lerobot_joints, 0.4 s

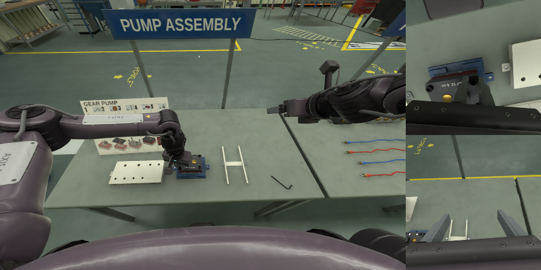R joints 118 88 -92 136 -75 -12 -46, 477 -298 367, 70 6 -71, 8 -100 0, 92. L joints 86 30 -106 105 -74 -7 148, 413 91 84, -1 0 -100, 28 96 0, 18. Torso joints 852. Base. Camera 131 -5 676, 62 -2 -78, -4 -100 0
{"right_j1.pos": 117.9, "right_j2.pos": 87.6, "right_j3.pos": -92.0, "right_j4.pos": 136.3, "right_j5.pos": -74.6, "right_j6.pos": -12.1, "right_j7.pos": -46.5, "right_grip.pos": 83, "left_j1.pos": 86.3, "left_j2.pos": 29.6, "left_j3.pos": -105.6, "left_j4.pos": 105.1, "left_j5.pos": -74.0, "left_j6.pos": -7.4, "left_j7.pos": 148.4, "left_grip.pos": 16, "t1.pos": 851.5, "forward.pos": 0.0, "left.pos": 0.0, "turn_left.pos": 0.0}

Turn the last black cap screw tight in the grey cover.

{"right_j1.pos": 117.9, "right_j2.pos": 87.6, "right_j3.pos": -92.0, "right_j4.pos": 136.3, "right_j5.pos": -74.6, "right_j6.pos": -12.0, "right_j7.pos": -46.5, "right_grip.pos": 83, "left_j1.pos": 86.4, "left_j2.pos": 29.6, "left_j3.pos": -105.5, "left_j4.pos": 105.0, "left_j5.pos": -74.1, "left_j6.pos": -7.3, "left_j7.pos": 148.5, "left_grip.pos": 0, "t1.pos": 851.5, "forward.pos": -0.1, "left.pos": 0.0, "turn_left.pos": 0.0}
